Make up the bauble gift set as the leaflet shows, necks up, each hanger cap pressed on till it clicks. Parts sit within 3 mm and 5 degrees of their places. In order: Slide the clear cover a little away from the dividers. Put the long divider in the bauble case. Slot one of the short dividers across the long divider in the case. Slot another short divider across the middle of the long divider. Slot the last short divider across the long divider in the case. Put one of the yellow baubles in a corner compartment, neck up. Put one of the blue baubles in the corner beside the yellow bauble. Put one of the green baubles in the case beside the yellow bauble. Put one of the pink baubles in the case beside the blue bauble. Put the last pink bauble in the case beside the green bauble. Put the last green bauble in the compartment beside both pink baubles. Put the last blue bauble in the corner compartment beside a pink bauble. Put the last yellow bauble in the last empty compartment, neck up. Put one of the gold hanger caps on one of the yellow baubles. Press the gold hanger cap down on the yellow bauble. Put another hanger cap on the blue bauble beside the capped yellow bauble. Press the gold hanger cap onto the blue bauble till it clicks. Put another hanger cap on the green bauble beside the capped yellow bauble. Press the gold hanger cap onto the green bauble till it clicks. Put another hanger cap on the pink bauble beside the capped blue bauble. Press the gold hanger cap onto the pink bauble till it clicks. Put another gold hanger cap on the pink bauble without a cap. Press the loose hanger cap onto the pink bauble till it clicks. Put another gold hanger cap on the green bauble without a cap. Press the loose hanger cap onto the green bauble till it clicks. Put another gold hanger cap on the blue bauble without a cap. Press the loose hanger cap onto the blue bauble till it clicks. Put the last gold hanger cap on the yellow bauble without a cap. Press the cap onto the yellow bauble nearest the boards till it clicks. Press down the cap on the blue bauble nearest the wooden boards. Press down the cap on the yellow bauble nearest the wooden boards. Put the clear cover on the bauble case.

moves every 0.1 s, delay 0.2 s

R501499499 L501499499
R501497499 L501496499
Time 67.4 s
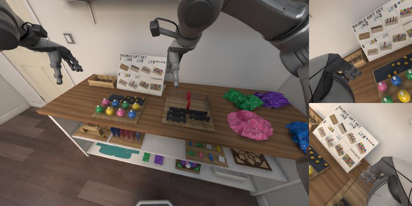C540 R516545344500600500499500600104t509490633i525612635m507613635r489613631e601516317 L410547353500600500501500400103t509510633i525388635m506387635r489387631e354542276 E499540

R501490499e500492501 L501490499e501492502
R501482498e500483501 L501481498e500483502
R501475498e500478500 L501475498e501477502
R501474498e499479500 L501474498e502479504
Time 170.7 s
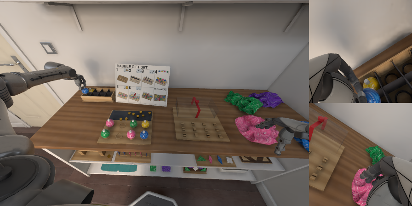C543 R622603307500600500524500597104t509490633i525612635m506613635r489613631e649524207 L358616421501600500505500400000t518460622i519437624m507452568r489454561e369547310 E514542

L499522497
L500526498501500499500
L500522499
L501515499t500494498i501506497r500499500
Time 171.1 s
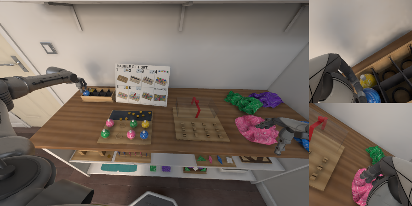C543 R622603308500600500524500597104t509490633i525612635m506613635r489613631e649524207 L357623421502600503506503400000t518460622i519437624m507452568r489454561e368549310 E514542

L501508498t500498499i500502499r500499500
Lt500501500i500499500r500501500
Lr500501500
Lt500501500i500499500
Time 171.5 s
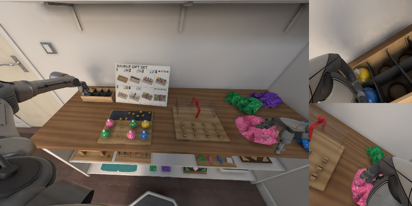C543 R622603308500600500524500597104t509490633i525612635m506613635r489613631e649524207 L357629421503600503506503400001t518461622i519436624m507452568r489453561e369553311 E514542

Lt500501500i500499500
L500500499t500503500i500497500
Lt499508500i499493500m500501503r500501503
Lt499509500i499492500m500501506r500501506
L501495499500501500500t499506500i498493500m500500506r500502508
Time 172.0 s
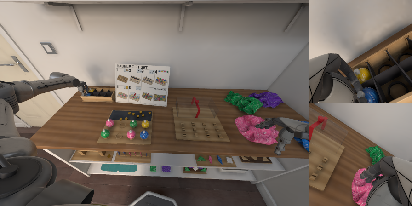C543 R622603308500600500524500597104t509490633i525612635m506613635r489613631e649524207 L357629421503600503506503400004t517463622i519433624m507452568r489454561e369553311 E514542

L501488499500502500500t500501500i500499500m500500507r500501506
L504483495501506500500i500502500m499500506r500501505
L509483488501512500500
L514486480500517501500i500502500m500500503
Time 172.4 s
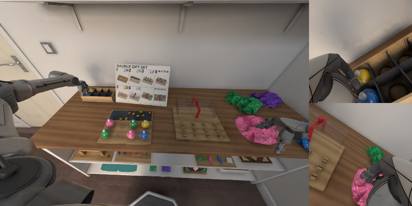C543 R622603307500600500524500597104t509490633i525612635m506613635r489613631e649524207 L358627421503600503504503400014t516470622i518427624m507453576r489457569e369553310 E514542

L519490475500519500500
L522494472500519500500m500500501
L523496470499519500500
L524497469499520500500
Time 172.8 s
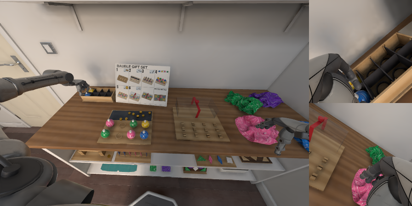C543 R622603308500600500524500597104t509490633i525612635m506613635r489613631e649524207 L364622413503600503479504402012t516470622i518429624m507453580r489457571e364548304 E514542

L525498469499520500500e494488487
L525498468499520499500
L525498469499520499500
L525498469499520500500
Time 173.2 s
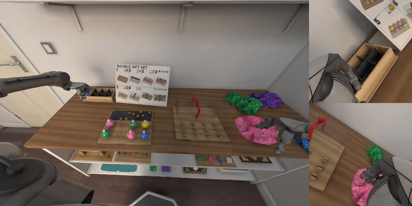C543 R622604308500600500524500597104t509490633i525612635m506613635r489613631e650525207 L374621400502600503452503412012t516470622i518429624m507453580r489457571e360543296 E514542

L525498468499520500500
L524498468499520500500
L525499469499520499500
L525499469499519499500
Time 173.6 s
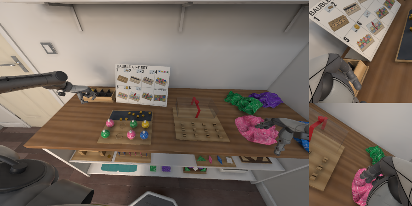C543 R622604308500600500524500597104t509490633i525612635m506613635r489613631e650525208 L385621387502600502429502430012t516470622i518429624m507453580r489457571e357539290 E514542

L525499468499519500500
L524498468499520500500
L525498469499520500500
L525498469499520500500
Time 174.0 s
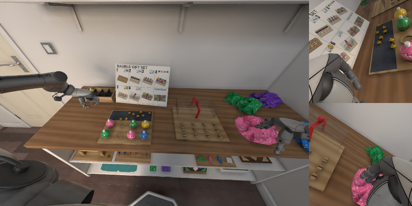C543 R622604308500600500524500597104t509490633i525612635m506613635r489613631e650525208 L395621374501600501412502453012t516470622i518429624m507453580r489457571e356535286 E514542

L524498468499520500500
L524499468499520500500
L525499468499520500500
L525499469499520500500
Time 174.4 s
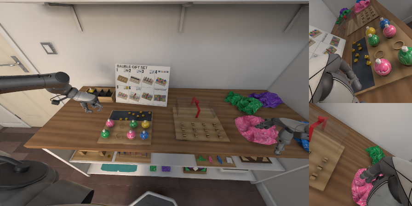C543 R622604308500600500524500597104t509490633i525612635m506613635r489613631e650525208 L407620359501600501401501485012t516470622i518429624m507453580r489457571e356533284 E514542

L524498469500520500500
L524499469500519500500
L524500469499519500500
L522501471499519500500
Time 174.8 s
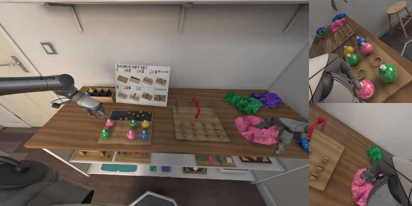C543 R622604308500600500524500597104t509490633i525612635m506613635r489613631e650525208 L416620348500600501401500510012t516470622i518429624m507453580r489457571e356532284 E514542

L519503475499519500500
L515506481499516500500
L509507488500511500500e503507510
L504506494500506500500
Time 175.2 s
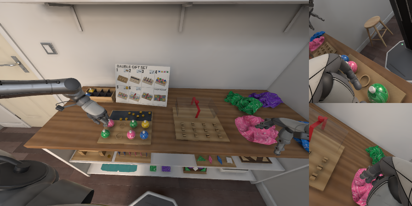C543 R622604308500600500524500597104t509490633i525612635m506613635r489613631e649525208 L425621336500600500407500538012t516470622i518429624m507453580r489457571e356534286 E514542

hold
hold
hold
L500504495
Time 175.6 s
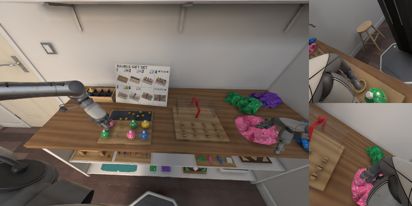C543 R622604308500600500524500597104t509490633i525612635m506613635r489613631e649525208 L427623334500600500411500545012t516470622i518429624m507453580r489457571e357536288 E514542

L500510492499501500500t500498500i500502500
L500512493t501495500i501505500
L500512497
L500508499t501495500i501505500
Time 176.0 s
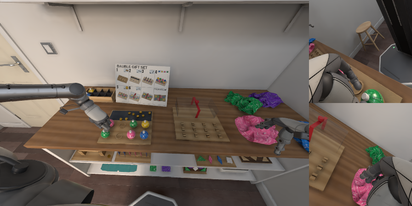C543 R622604308500600500524500597104t509490633i525612635m506613635r489613631e649525208 L427627332500600499411500546009t517468622i518430624m507453580r489457571e357537288 E514542

Lt501495500i500505500
Lt501495500i500505500
Lt500498500i500505500
L499499499t500500499i501506500
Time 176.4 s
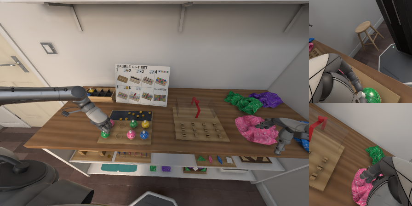C543 R622604308500600500524500597104t509490633i525612635m506613635r489613631e649525208 L427629332500600499411500545003t517463622i519435624m507453580r489457571e357538289 E514542

L499493499501498500500t500497499i500502499
L499485499501496500500t501493498i501505497m500500498r500499499
L499477500500491500500t501490497i501506496m500500496r500500497
L498472503500485499500t501491497i501508496
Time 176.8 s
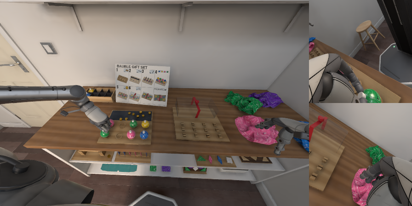C543 R622604308500600500524500597104t509490633i525612635m506613635r489613631e649525208 L427627332500600500410500544001t517463622i519437625m507453580r489457571e357537288 E514542

L496472507500482499500t501491497m500500497r500500497
L494475511500481500500t501492497m500500497r500500497
L491480516500481500500t501492497m500500497r500500497
L489484520500481500500t501492497m500500497r500500497
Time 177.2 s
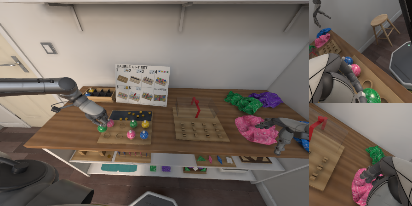C543 R622604308500600500524500597104t509490633i525612635m506613635r489613631e649525208 L425614335500600500402500519000t518461622i519437624m507453575r489456567e356526280 E514542

L487490525500481500500t501492498m500500497r500499497
L485495529500480500500
L483498531500480500500t501492498m500500497r500499497
L482500532501481500500
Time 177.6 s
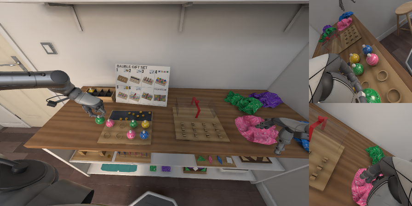C543 R622604308500600500524500597104t509490633i525612635m506613635r489613631e649525208 L421610345500600499400500494000t518461622i519437624m507453572r489456564e356524278 E514542

L482501533501481500500
L482501533501481500500t501492497m500499498r500499499
L482501533501481500500
L482501533501480501500
